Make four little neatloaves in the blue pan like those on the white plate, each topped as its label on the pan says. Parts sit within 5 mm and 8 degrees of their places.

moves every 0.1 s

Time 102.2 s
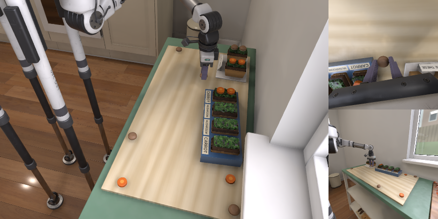C546 R541666460500600500507500600030e488592532

R508467466501503500500
R510477458500503501500
R511487454500502501500
R511495452500502500500
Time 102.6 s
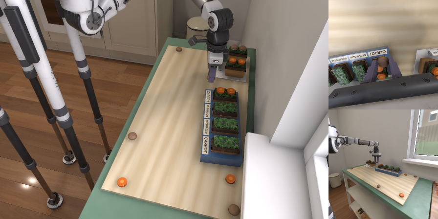C546 R545657442499600501510499599030e499587520

R512500451500502499500
R512504451499502500500
R511507454499502500500
R508510465500502499500
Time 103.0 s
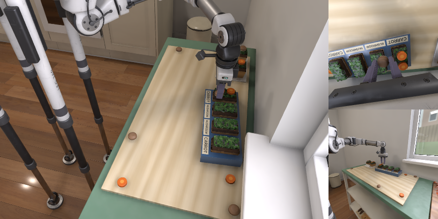C546 R550659421500600500514500599030e511589503

R505512477500502499500
R503508490
hold
R500500500
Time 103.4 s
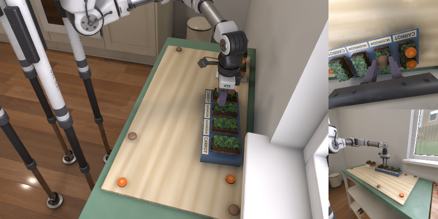C546 R551662418500600501515499599030e514591498

hold
R500501500
R500505500
R500509499
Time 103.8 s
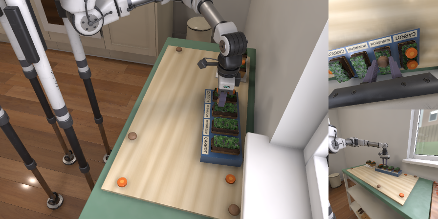C546 R551663417500600500515500599030e514592498

R500510499499500500500
R500508500499499500512
R500505501
R500502500
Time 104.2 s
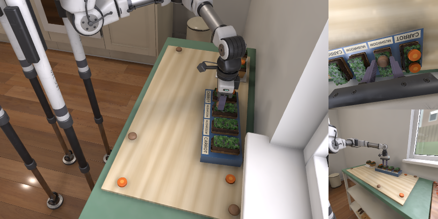C546 R551666417500600499514500599035e514593498

hold
hold
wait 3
R498486499
R493474498500501500503
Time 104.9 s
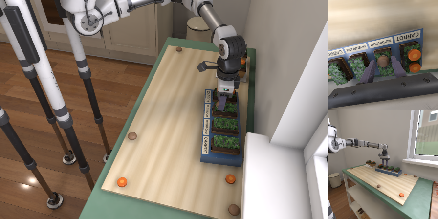C546 R551664417500600499514500599042e514592498

R477477494
R460488489500501500500
R452495487501502501500
R451498486
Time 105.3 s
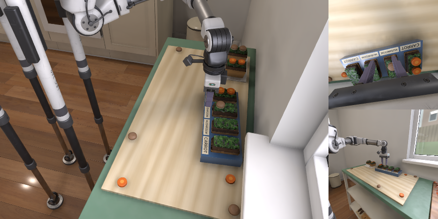C546 R539658414500600500516500599045e513587499

R451499486500502500500
R451500486e502498495
R451500486500502501500e504499491
R451500486500502501500e506500486
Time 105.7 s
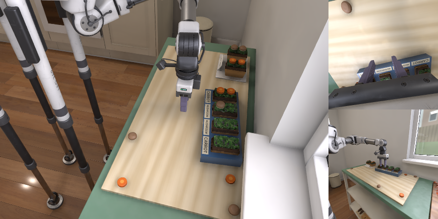C546 R515657407500600500519500598045e514586496

R451500487e506497483
R450501487500502501500
R450502486
R452505486500502500500
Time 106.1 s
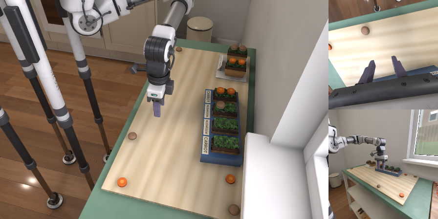C546 R494657401500600500521500598045e517584486

R454512487500502500500
R457521488
R466532490500502501500
R475539493
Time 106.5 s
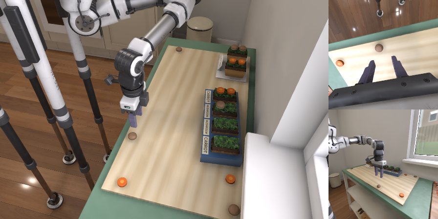C546 R476666396500600500524500597045e521587471

R486536497
R494527499500501500500
R499514500
R500505500
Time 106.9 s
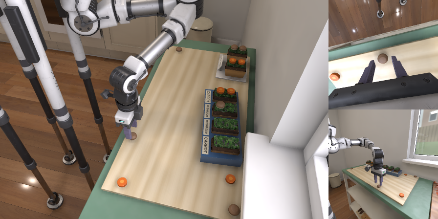C546 R472678395500600501525499597045e522594465

hold
hold
R501505499499500500497
R501511498499500500496
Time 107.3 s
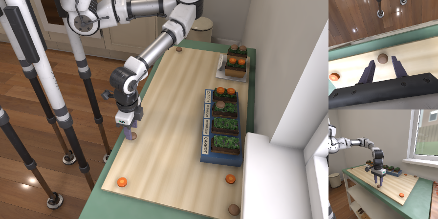C546 R472679395500600500525500597045e522594465

R501511499
R500509499500500500497
R500506500
R500503500500500500497
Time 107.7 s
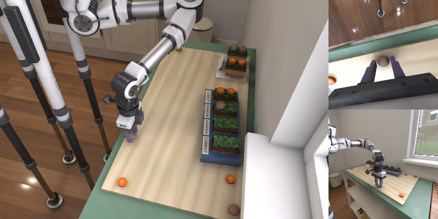C546 R472683394500600500525500597038e522597464

hold
R500500500500500500497
hold
R500500500500500500497
hold
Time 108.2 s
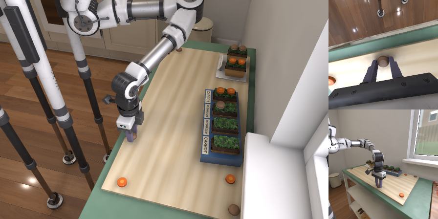C546 R472684394500600500525500597031e522597464

hold
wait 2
R501485500
R502468501500499500500
R508457502
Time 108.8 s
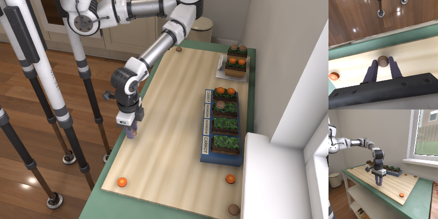C546 R473677394500600500524500597030e522593466

R515454504500499500500
R524456506500499500500
R532461508500498500500
R540469510e491490535
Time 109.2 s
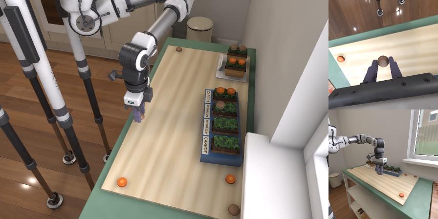C546 R480660396500600499523501597030e519582478

R545476511500499500500e491496533
R548483511500499500500e492500529
R550488512500498500500
R550492512
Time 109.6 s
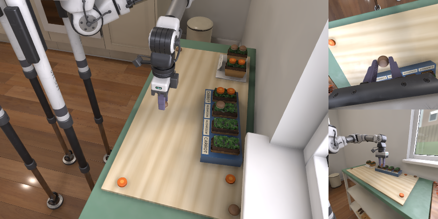C546 R503650402499600499520501598030e515582491

R551495512500499499500
R551499512500499499500
R551501512501498499500
R551502512
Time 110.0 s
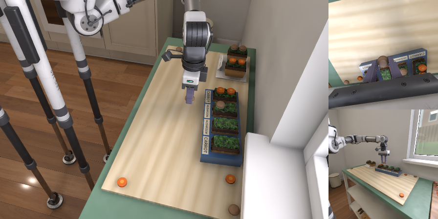C546 R525649407500600500519500598030e513584496

R551503512500498500500
R551506512
R550509512500499499500
R548514511500499499500
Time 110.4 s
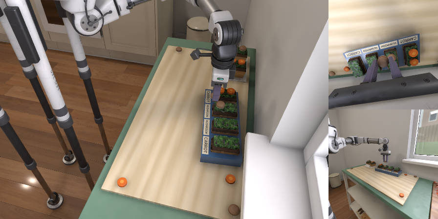C546 R547652413500600500517500599030e514588496

R544519510500498499500
R531523507
R517522503
R506514501
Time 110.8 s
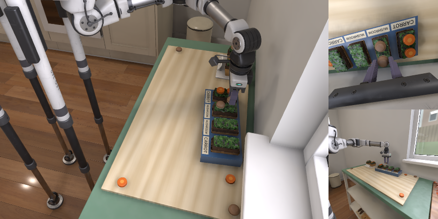C546 R560661416500600500515500599030e516594494

hold
hold
hold
R501505499
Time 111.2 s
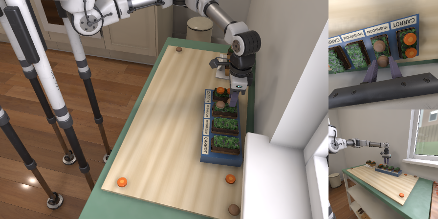C546 R561662416500600500515500599030e516594494

R501509498500499500500
R500510498
R500507499501500500512
R500504500
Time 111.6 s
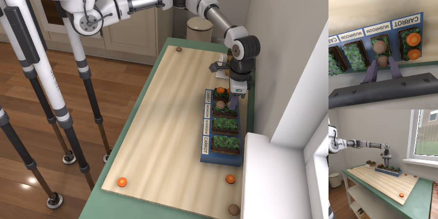C546 R561665416500600500514500599030e517596493

R500502500500500500500
hold
hold
R500500500
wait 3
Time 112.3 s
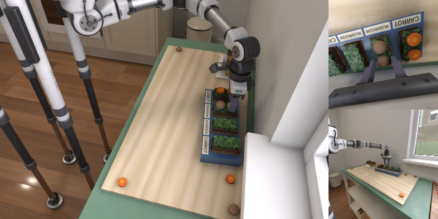C546 R561666416500600500514500599042e517596493

R499486503
R497473509500499500503
R491476525500498500500
R485488542500497500500
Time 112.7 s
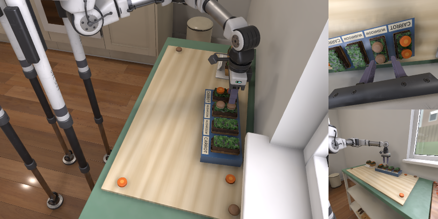C546 R559658421500600500513500599045e514592498

R483496551500497500500
R482498552500497501500
R482499551500496501500
R482500551500496501500
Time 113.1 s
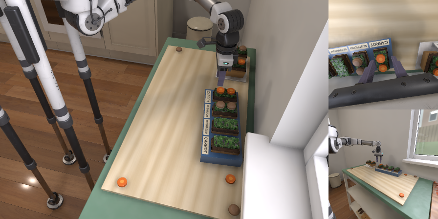C546 R552657440500600500509500600045e502590518

R482501551500497500500
R482500552501497500500
R483500552501496501500
R483500551500496501500
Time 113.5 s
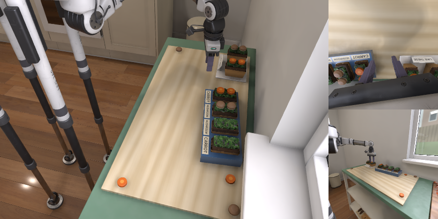C546 R543657465500600500502500600045e486589533

R482500551500497500500
R482500551500497500500
R482500551500496501500
R483501551500496501500
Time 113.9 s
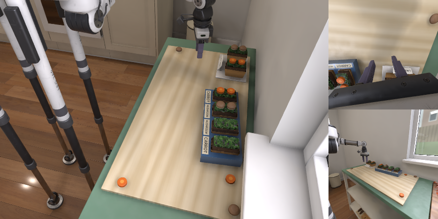C546 R536657484500600500498500600045e467589545

R482503551501497500500
R482504551501497500500
R482506551500496500500
R483509551500496500500
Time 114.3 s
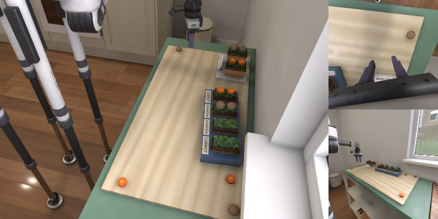C546 R528658509500600500492500600045e448590550

R483514550500496501500
R484519547501497501500
R486528542501497500500
R488535535500496500500
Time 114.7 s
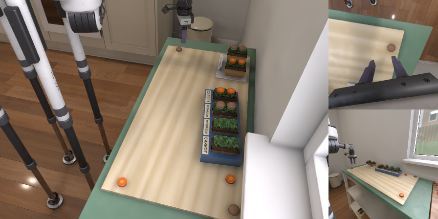C546 R521667529500600500487500599045e435595552

R492534521500497500500
R496527510501498500500
R499515503
hold
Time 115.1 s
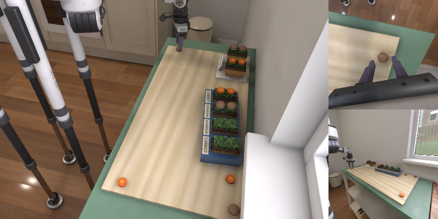C546 R518678535500600500484500599045e432600553

hold
R500500500
R500501500500500500497
R500506499
R499511499
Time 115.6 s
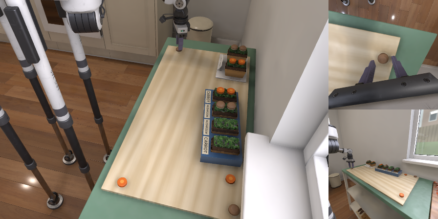C546 R518680535500600500484500599042e433601553

R499512500500500500496
R499509500
R500506500500500500497
R500503500
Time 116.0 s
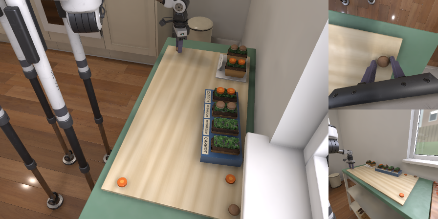C546 R518684535500600500484500599037e433603553

R500501500500500500497
hold
R500500500500500500497
hold
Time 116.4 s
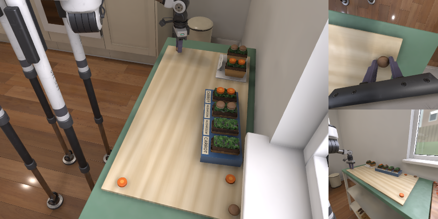C546 R518684535500600500484500599031e433603553

R500500500500500500497
hold
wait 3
R501484498
R501467495
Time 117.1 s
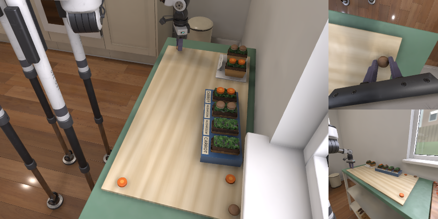C546 R518679534500600500484500599030e433602553

R502456487e500480499
R505455477500501500500
R508460466
R509468457500501500500
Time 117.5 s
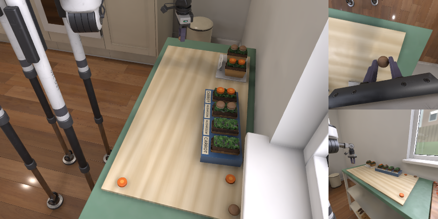C546 R520663525500600500484500599030e435592552

R510477451
R511483448499501500500
R512489447499502500500
R512492446
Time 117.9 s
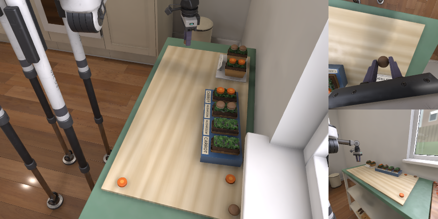C546 R526654501500600500486500599030e449587550

R512496445500501500500
R512498445
R512499446499501500500
R512500446
